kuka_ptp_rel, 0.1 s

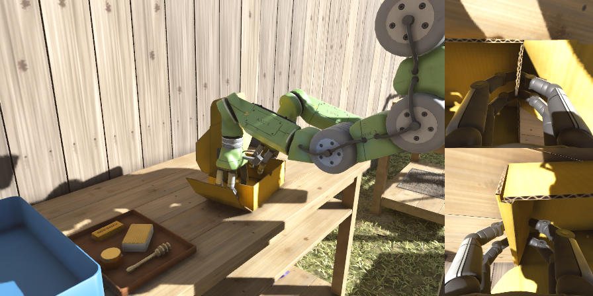R joints -15 -21 45 87 144 103 71, 512 -102 48, 43 4 -90, -2 100 3, 29, tips 18 -21 147, 18 24 147, -18 22 147, -18 -21 146. L joints -11 -12 60 55 47 -130 -32, 491 118 36, 0 0 -100, -1 100 0, 0, tips 17 4 145, 18 -9 143, -18 -7 143, -18 7 143. Torso joints 715. Base. Camera 30 887 480, 51 -80 -32, -84 -54 0

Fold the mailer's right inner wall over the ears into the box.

R: PTP_REL {A1 -1.22, A2 -1.70, A3 -2.81, A4 2.29, A5 0.30, A6 -8.14, A7 5.06}
R: GRIP(24.5)
R: SET_index({index_x 0.0, index_y -1.3, index_z -0.4})
